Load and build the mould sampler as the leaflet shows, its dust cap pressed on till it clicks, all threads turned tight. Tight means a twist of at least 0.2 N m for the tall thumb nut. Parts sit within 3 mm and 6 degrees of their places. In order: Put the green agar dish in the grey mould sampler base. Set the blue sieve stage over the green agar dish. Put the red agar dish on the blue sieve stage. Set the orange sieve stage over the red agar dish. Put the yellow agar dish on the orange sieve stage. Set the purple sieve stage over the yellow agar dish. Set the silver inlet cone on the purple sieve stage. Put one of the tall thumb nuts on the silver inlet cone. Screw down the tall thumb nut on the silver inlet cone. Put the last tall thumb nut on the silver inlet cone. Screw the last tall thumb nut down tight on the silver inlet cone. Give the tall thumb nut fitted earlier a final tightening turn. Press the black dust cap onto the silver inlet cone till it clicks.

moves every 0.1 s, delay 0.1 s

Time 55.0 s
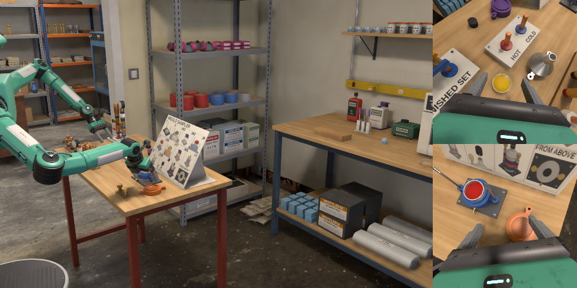C518 R419686689521584549592500461105e345636592 L334686838559577473458500409077e234580857

R509502486501495499500
R504501493500497500500
hold
hold
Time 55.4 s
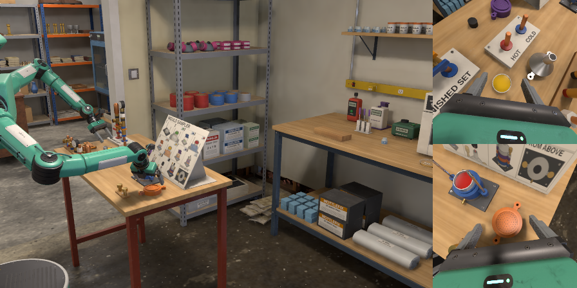C518 R424688682517584552595500469108e345636591 L334686838559577473458500409077e234580857

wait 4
R499499500
hold
hold
R499499500
hold
hold
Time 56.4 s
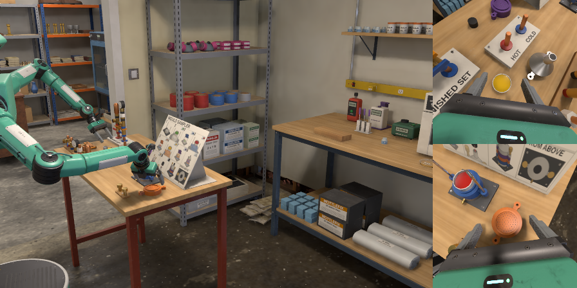C518 R424688683517584552595500469108e345636592 L334686838559577473458500409077e234580857

R500503502500500499497
R501507504500501499493
R502513505
R502517505
R501519504
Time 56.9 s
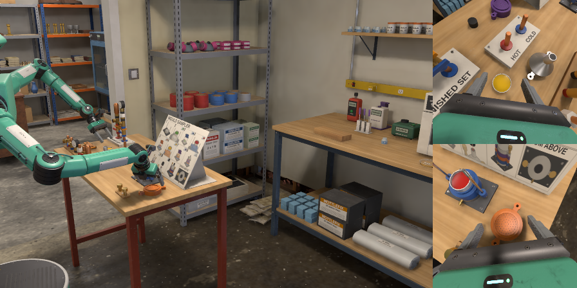C518 R425691684518584552595500468101e345637593 L334686838559577473458500409077e234580857

R500518502
R499513500
R499507500
R499502499
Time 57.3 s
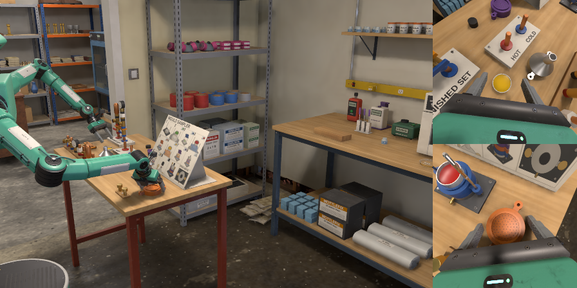C518 R425699685518584552595500468101e345640596 L334686838559577473458500409077e234580857

hold
R499499499500500500474
hold
hold
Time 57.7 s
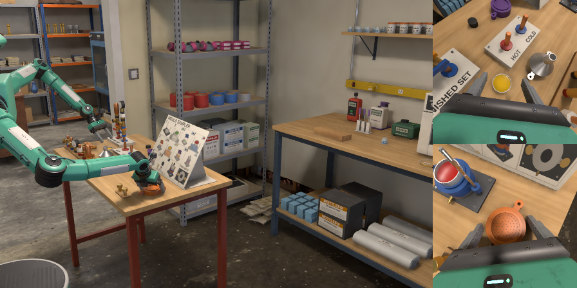C518 R425699685518584552595500468089e345641596 L334686838559577473458500409077e234580857

hold
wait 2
R499495500
R498491500500502500500
R495485500500505500500
